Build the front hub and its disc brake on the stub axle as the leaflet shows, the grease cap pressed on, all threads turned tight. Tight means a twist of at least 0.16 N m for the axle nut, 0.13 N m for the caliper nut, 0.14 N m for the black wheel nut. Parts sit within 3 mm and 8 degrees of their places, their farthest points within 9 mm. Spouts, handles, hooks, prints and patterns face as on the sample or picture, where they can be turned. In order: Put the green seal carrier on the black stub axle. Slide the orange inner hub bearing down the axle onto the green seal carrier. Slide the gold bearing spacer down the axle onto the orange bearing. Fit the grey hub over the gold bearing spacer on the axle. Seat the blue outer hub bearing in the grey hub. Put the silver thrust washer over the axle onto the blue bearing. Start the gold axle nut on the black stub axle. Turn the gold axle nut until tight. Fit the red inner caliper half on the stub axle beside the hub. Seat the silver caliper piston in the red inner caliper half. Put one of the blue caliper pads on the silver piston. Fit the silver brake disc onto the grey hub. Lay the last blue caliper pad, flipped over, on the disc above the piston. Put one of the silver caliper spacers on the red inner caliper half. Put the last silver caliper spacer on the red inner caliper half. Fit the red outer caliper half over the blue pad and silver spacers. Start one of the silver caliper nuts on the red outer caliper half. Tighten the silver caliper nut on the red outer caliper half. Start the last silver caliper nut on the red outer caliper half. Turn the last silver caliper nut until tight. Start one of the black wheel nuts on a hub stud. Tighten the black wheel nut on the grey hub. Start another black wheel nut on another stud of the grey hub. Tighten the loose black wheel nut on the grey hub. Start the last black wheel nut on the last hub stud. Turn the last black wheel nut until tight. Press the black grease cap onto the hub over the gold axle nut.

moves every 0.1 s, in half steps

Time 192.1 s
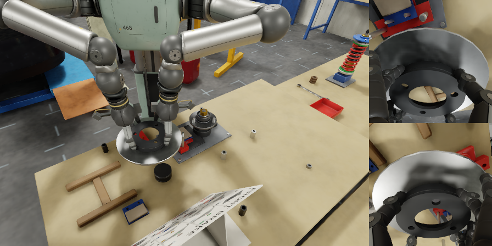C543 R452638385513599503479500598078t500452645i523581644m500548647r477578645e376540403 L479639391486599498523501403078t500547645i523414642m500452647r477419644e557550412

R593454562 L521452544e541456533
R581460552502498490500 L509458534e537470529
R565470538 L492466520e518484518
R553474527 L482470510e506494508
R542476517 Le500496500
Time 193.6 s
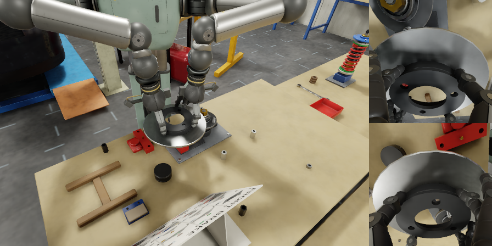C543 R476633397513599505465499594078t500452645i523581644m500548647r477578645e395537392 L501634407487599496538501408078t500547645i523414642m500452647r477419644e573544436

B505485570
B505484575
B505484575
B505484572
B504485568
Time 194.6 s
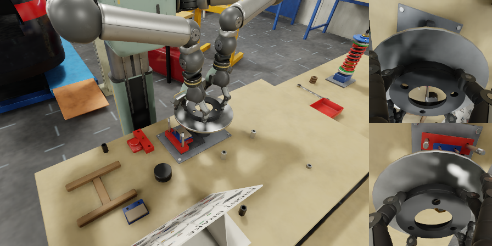C543 R506634411509599510428499570078t500452646i523581644m500548647r477578645e436537372 L525634430490599491574502432078t500547645i523414642m500452647r477419644e578544489

hold
hold
hold
hold
hold
R523480535 L474478483
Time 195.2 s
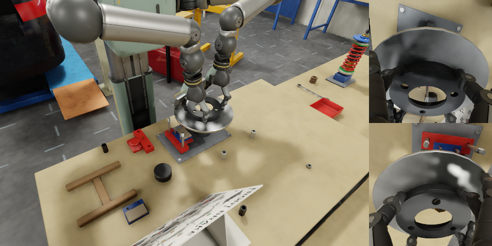C543 R506633410509599510428499570078t500452646i523581644m500548647r477578645e437537371 L525634430490599491573501432078t500547645i523414642m500452647r477419644e578544490

R523480543 L474478489
R523478557 L474478503
R526478567 L476478513490504504500
R526486567506498494500 L476486513
R523498561 L474496507492504504500
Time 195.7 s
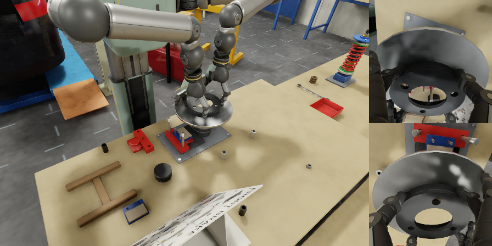C543 R506634418509599510428499570078t500452646i523581644m500548647r477578645e441538373 L525634437490599490573501432078t500547645i523414642m500452647r477419644e580545496

R523516547 L474516493
R523532535506498492500 L474530481
R523534529 L473534475
R523526529 L473526475
R523512531 L473512477
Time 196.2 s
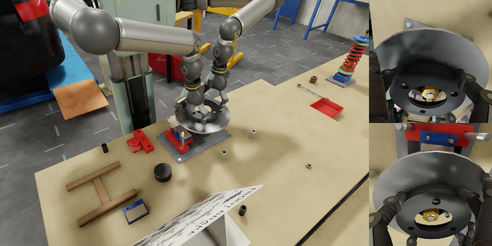C543 R506645420509599510429499570078t500452646i523581644m500548647r477578645e444546374 L525646440490599491573501432078t500547645i523413642m500452647r477419644e580552496

R523500533 L473500479
R523490531
L473482475
L473480473
hold
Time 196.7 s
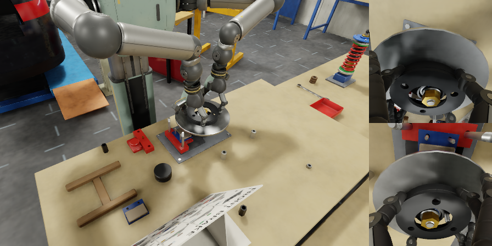C543 R506648420509599510429500570078t500452646i523581644m500548647r477578645e444547374 L525648440490599491573501432078t500547645i523413642m500452647r477419644e580554496

L473480473492504504500
R525480527506500494500 L477482473492506506500
R525482525506504494500 L479484470490510506500
R527484523506506494500 L481486468490512506500
R527488523504504494500 L481490468492510506500
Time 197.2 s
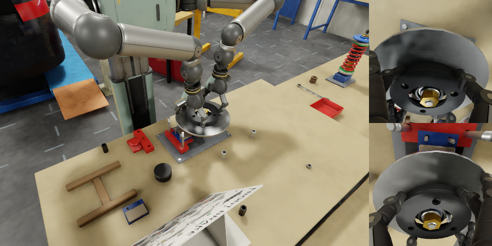C543 R506648420509599509431499572078t500452646i523581644m500548647r477578645e444548374 L526649439489599490571501430078t500547645i523413642m500452647r477419644e580554497

R527492523504502494500 L477494471
R525496525506500494500 L473496475492506504500
R523500527 L471498477
R523502527 L471500477e498504486
R525504527 L473502477e498504486
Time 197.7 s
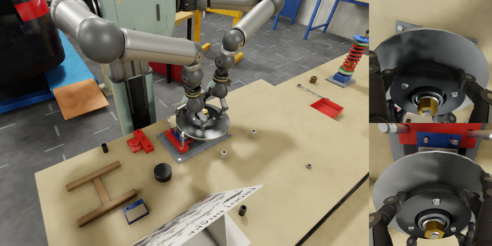C543 R507653419508599509433499574078t500453646i523581644m500548647r477578645e446551374 L527654438488599491569502428078t500548645i523413642m500452647r477419644e580557496

R525504527 L473504477e498506486
R525504527 L471504477e500508488
R525500527 L473500477e498504486
R525494525 L473494477e498500486
R525494525 Le498502486
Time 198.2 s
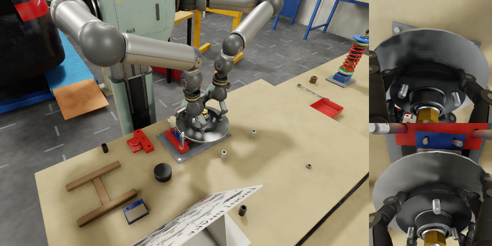C543 R507656419509599509433499574078t500453645i523581644m500548647r477578645e446553375 L527657438488599490569501428078t500548645i523413642m500452646r477419644e580558495

hold
hold
R521494524 L478494481
R516494520504498496500t500518498i500499500m500473497 L482494484496502504500t500482499m500527497
R512496516502500498500t500506500m500491500 L486496488496502502500t500494500i500499500m500509500
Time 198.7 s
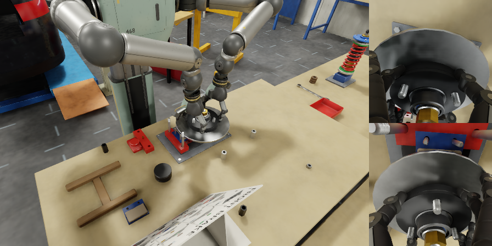C543 R507656419509599509433499574078t500453645i523581644m500548647r477578645e446553375 L527657438487599490569502428078t500548645i523413642m500452647r477419644e580558496

R508496510t500499500i500501500m500501500 L490498494498502500500t500501500m500499500
R502498506502500498500i500501500 L496498500
R496498500500500500500t500499500 L502498506500500500500t500501500i500500501
R490498494t500499500m500500501 L506500512t500501500i500502501m500499500
R486496490t500499500m500501500 L510496514t500502500i500499500r500499499
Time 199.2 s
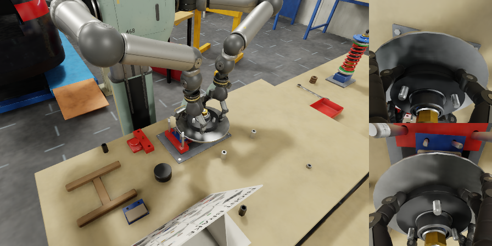C543 R506657419508599509433499574082t500451645i523581644m500550647r477578645e445553374 L528658439487599490569501428081t500549645i523414642m500451646r477419644e580558498

R488486490t500497500i500504498m500502500r500504498 L506484510i500493496r500491495
R492470494t500494500i500511493m500505500r500513493 L502472506t500502500i500488492m500500501r500488493
R492446490500504500500t500493500i500515490m500504500r500514492e486462494 L510452510502496498500i500491494m500501500r500488492
R486428480500510500500i500514490r500513492e474452489 L527438521504492496500t500501500i500492494m500501500
R471428457500524500500i500511492r500513491e447454475 L551436541506488494500i500494495r500496497
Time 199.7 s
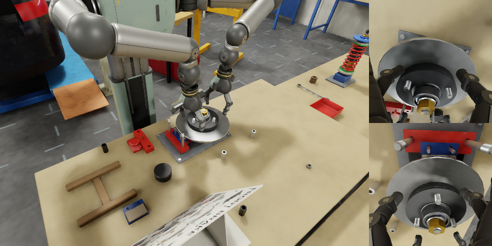C543 R504646415509599509436499576092t500445646i523595635m500555647r477592638e441546372 L532648443489599491571501430083t500551645i523405636m500451647r477408638e581553504

R456446431500536500500i500507494r500510492 L569442558508482492500i500495495r500494496
R448482413500546500500 L580446564510480490500i500496496e498466582
R448514409500548500500i500502498r500502498 L580448562510480490500e492458574
R452540421500540500500r500502498 L573454556510482492500i500493493r500496497e490466566
R463552439500532500500 L563460549508484494500e487478550
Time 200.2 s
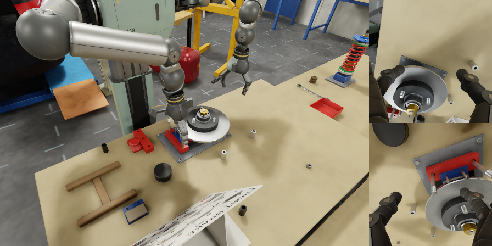C543 R492644394512599505469499595094t500444645i523602630m500555647r477598633e420545363 L553634459497600497582501443083t500551645i523403634m500451647r477404635e580544526

R479546466500520500500 L545472535506488494500r500496497e491482528
R490530486r500503498 L527482523504494496500i500496496r500495496
R496514496r500505495 L510490512i500496496
R498504500498500500500r500504496 L500496504502498498500
Rr500503497 Li500496496
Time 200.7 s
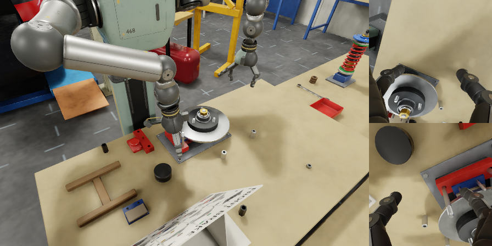C543 R489651389512599504478499598094t500444645i523602630m500555647r477601631e418550362 L560630464500600499585500448083t500551645i523401633m500451647r477398630e578543532

R496498502
hold
hold
L496496500i500496496
R496498500
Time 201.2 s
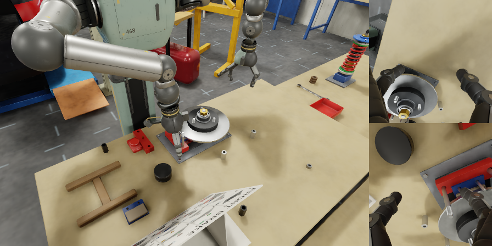C543 R489651389512599503478499598094t500444645i523602630m500555647r477602629e418550362 L560630464500600500586500448083t500551645i523402633m500451647r477397629e579542532

L496498498
hold
L496498500i500496496
R498498500
Rt500498500m500501500
Rt500494501m500506501 Li500494494
Rt500487501m500513501
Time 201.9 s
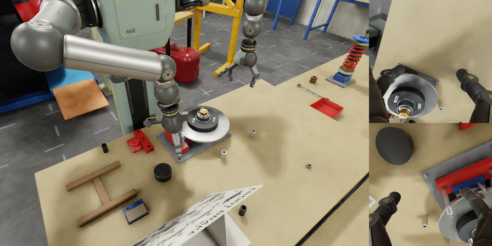C543 R489651389512599503478499598101t500440646i523602630m500559647r477602629e417550362 L559630464500600500586500448083t500551645i523402633m500451647r477397629e579542531

Rt500484500m500516500 Li500496496
Rm500512499 Li500496496
Rt500492499
Rt500496499 Li500496496
hold
hold
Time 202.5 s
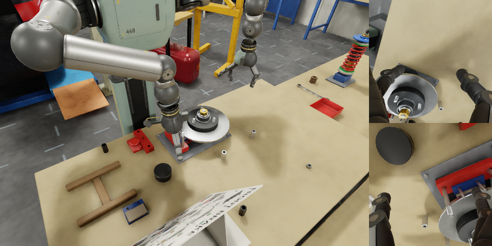C543 R489651389512599503478499598126t500425645i523602630m500574647r477602629e417550362 L559630464500600500586500448083t500551645i523402633m500451647r477397629e579542531

R488502492500506500500t500503500m500497500
R474504481500516502500t500507500m500493500 Li500496496
R453508461500530502500t500510500m500491500
R437512441500544504500t500510499m500490499
R428516424502554506500t500509499m500490499
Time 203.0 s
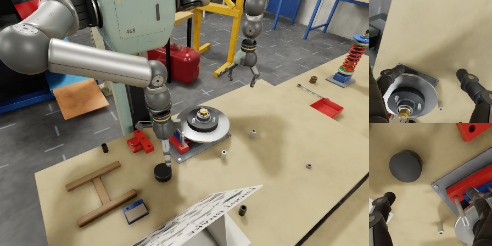C543 R480653381510599501499499600111t500434646i523602630m500563647r477602629e408551360 L560630464500600500586500448083t500551645i523402633m500451647r477397629e579542531

R428518410500562506500t500508500m500489500 Li500496496
R432518402500566506500t500506500m500489500e444506497
R437520395502566506500t500506499m500494500
R447518393502566506500t500507499m500495500
R455520391502564508500t500507499 Li500496496
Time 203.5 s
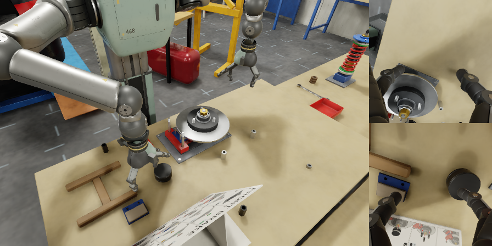C543 R463659353504600499556498583088t500444645i523602630m500550646r477602629e394554359 L559630464500600500586500448083t500551645i523402634m500451647r477397629e579542531

R468518397502558506500t500501501i500499501m500490500r500499501
R478514409500550504500t500497500i500501499m500499500r500501500
R486508434500536504500t500501500
R493504462500520502500t500502500i500501499m500501500
R496502484498510500500t500505500m500502500 Li500496496
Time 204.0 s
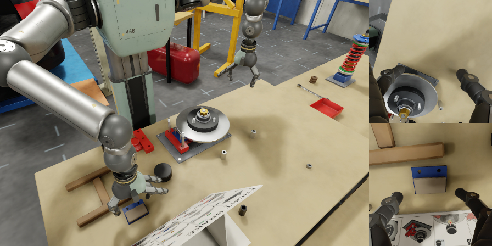C543 R457662332500600501584500554083t500446645i523603629m500547647r477602630e396558359 L559630464500600500586500448083t500551645i523403634m500451647r477397629e579542531

hold
hold
Rt500501500r500502498
Li500496497
hold
R500498502
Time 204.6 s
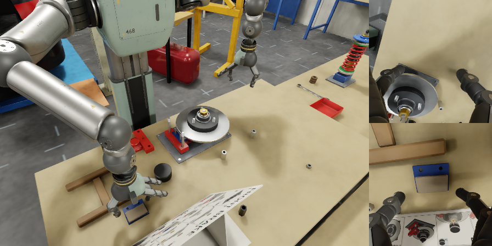C543 R457663331500600500585500553081t500449645i523603629m500548647r477601631e396558359 L559630464500600500586500448083t500551645i523402633m500451647r477397629e579542531

Li500496496
hold
Li500496497
Li500498498
Li500497497
